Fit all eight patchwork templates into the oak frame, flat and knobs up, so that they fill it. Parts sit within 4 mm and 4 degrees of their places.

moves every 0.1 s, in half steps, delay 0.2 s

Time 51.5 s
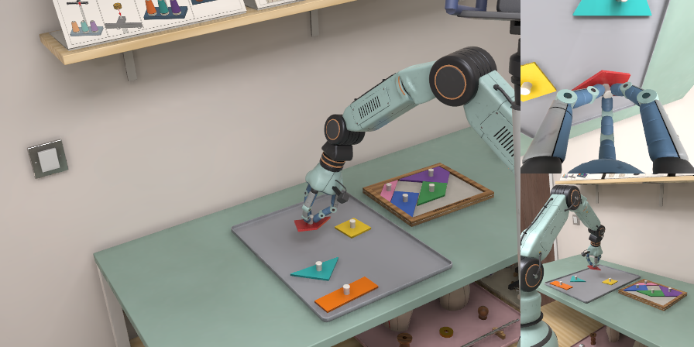C526 R515716627464593508409463521009t500487646i512507646m490506646e591611571

R556500535499560498500
R556500535501562497500
R555500533501562497500
R556500530499564498500
R558500530499564498500
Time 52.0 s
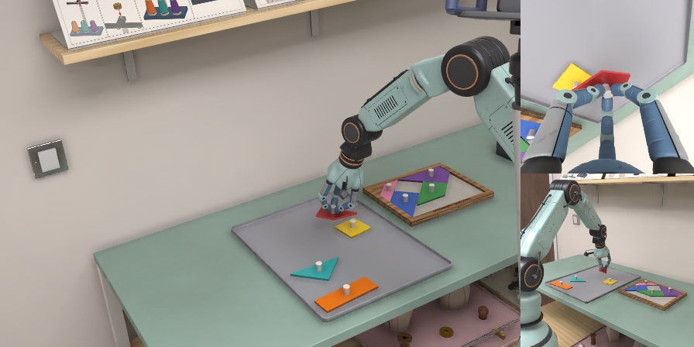C526 R531716637475593526435464567009t500487646i512507646m490506646e595606570

R558500530499564498500
R557500528500562500500
R558500525500564500500
R558500523499564498500
R558500523499562498500m519491488
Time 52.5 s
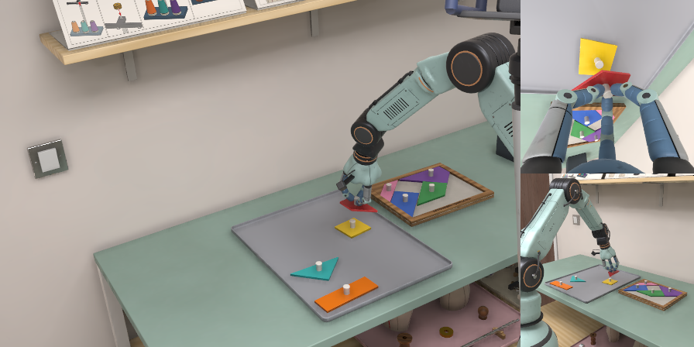C526 R549716645496594535489465593009t500487646i512507646m490506646e598605571

R555500522500560500500
R559500521500564500500
R558500519500562500500
R559500516500562500500
R559500516498562501500
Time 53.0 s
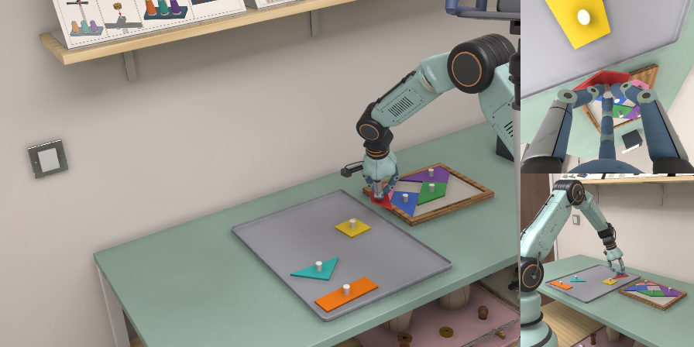C526 R564716650513594531537466586009t500487646i513507646m490506646e599607574

R557502515498562501500
R558506513500560500500
R558510513500560500500
R555512511500558500500
R553514510500556500500
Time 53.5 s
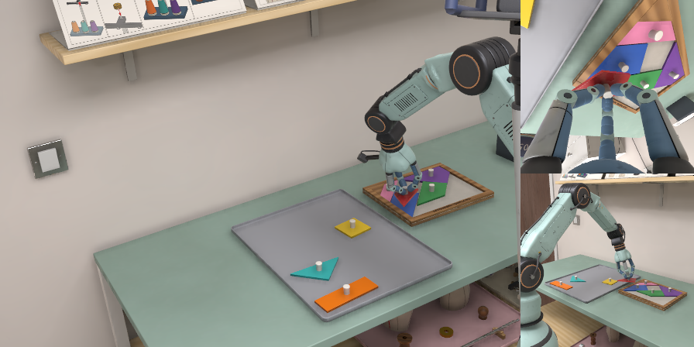C526 R580718654527594518579467552009t500487646i513507646m490506646e602611580

R543516506500546500500
R533514503500534500500
R520510503500520500500
R509508501500508500500
hold
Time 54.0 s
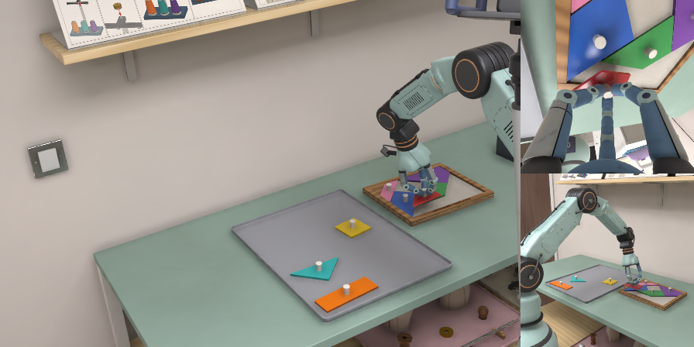C526 R591721655532595507593468518009t500487646i513507646m490506646e604615585

hold
R500500500500500500500
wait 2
R498506501
R497512499500502500500
R497518499
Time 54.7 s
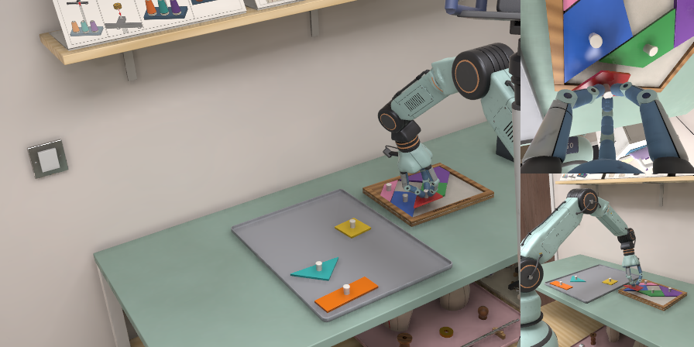C526 R591722655532595506593467517009t500487646i513507646m490506646e604616586

R497522499498500501500
R499522498
R500518500
R500512500
R500510500
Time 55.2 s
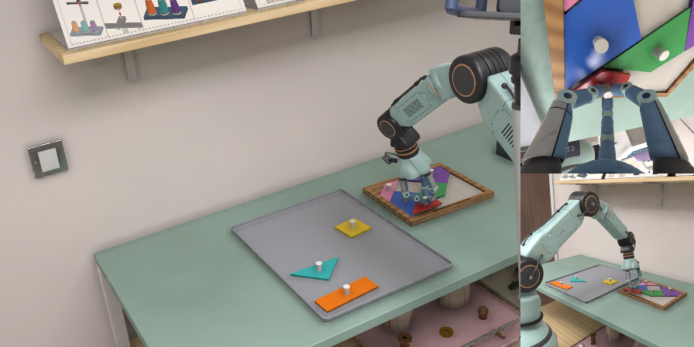C526 R591728655532595505593468517009t500487646i513507646m490506646e603618588

R500510500
R500508500
R500506500
R500504500
hold
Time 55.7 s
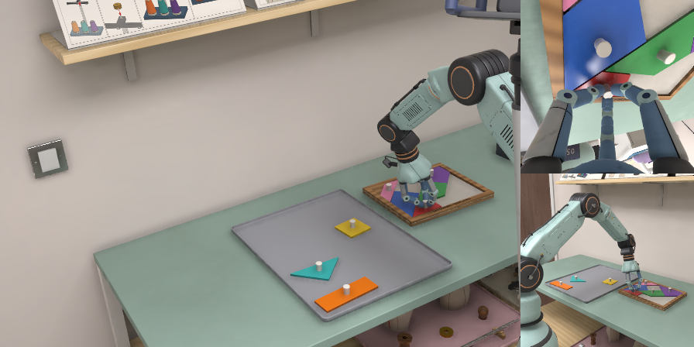C526 R591730655532595505593468517009t500487646i513507646m490506646e603620588

hold
Rt500511495i485493492m514493492
Rt500504499i495497498m505497498
R500498500t500499500i501500500m499500500
R500496500t500497500i503501500m498501500
R500490500t500495499i504502499m496502499
R498484501t500483499i514509499m484510499
R496476500501500502500t500485500i512508500
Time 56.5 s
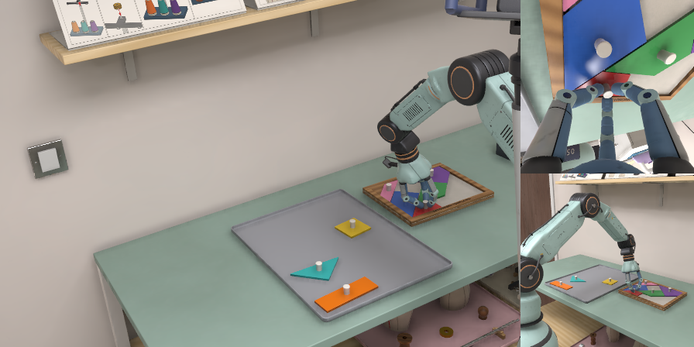C526 R591730655532595505593468517015t500484647i515508647m488507647e603619588

R489470498504498505500m489506500
R473466495507494512500
R452466490513490523500
R426474485520486535500
R409486478523482545500
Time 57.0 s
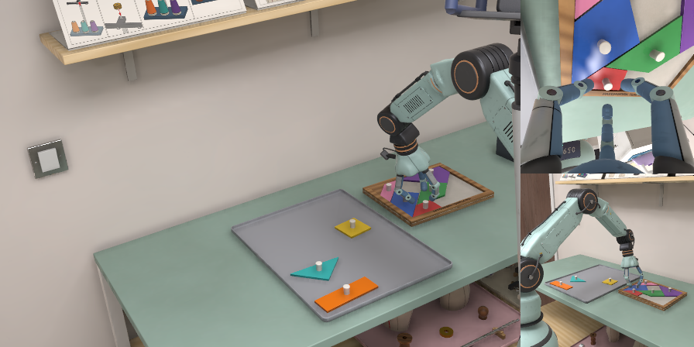C526 R584721654522597512595476519046t500469647i527516646m473515646e605612582

R396498472518480542500
R391508470510480533500
R391514466503482526500
R397518464496482525500
R418518469496484523500
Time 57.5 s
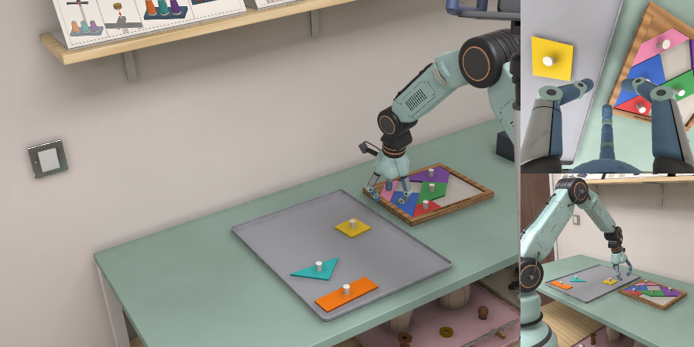C526 R556721647486596526594504534046t500469647i527516646m473515646e602606575

R439516474499488520500
R463512482499494515500
R481508490499496509500
hold
hold
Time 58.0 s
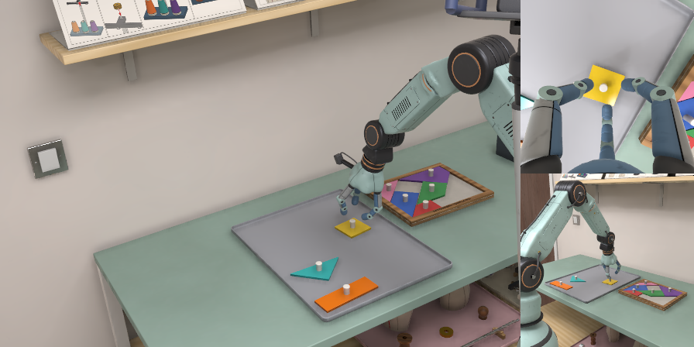C526 R541724641471593523589518542046t500469647i527516646m473515646e599608575

hold
R498510501t500505500i497498500m504498500
R497520499
R497526499t500505500i497498500m504498500
R499526498t500505500i497498500m504498500
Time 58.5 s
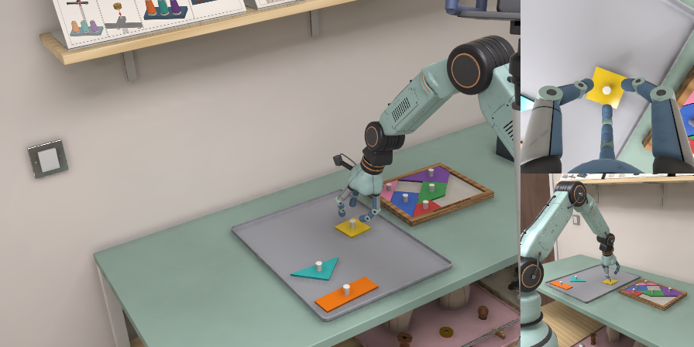C526 R541726641470593522589519542042t500471647i526515646m475515646e598609576

R500524500t500505500i497498500m504498500
R500518500t500505500i497498500m504498500
R500510500t500505500i497498500m504498500
Rt500505500i497498500m504498500
R500502500t500505500i496498500m504498500
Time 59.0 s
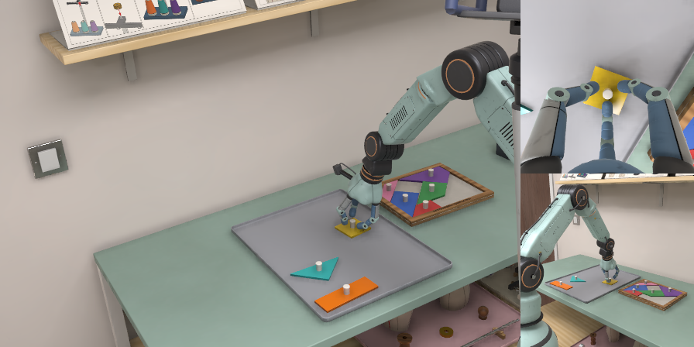C526 R540732641470593522589519542029t500479647i522513646m480512646e597612578

Rt500505500i496498500m504497500
Rt500505500i496498500m504497500
Rt500505500i496498500m504497500
Rt500505500i496498500m504498500
Rt500499500i496498500m500500499
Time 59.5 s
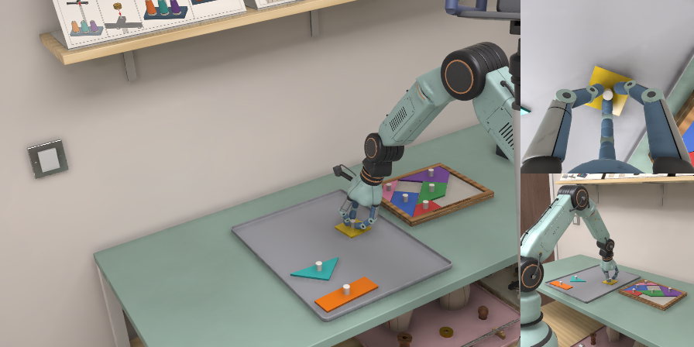C526 R540732641470593522589519542016t500487647i516510646m486508647e597612578

Rt500503498i497498498m504498498
Rt500509495i490494494m511493494
Rt500512494i488493492m514492492
R500490500i488493493m513493493
R500480500t500510495
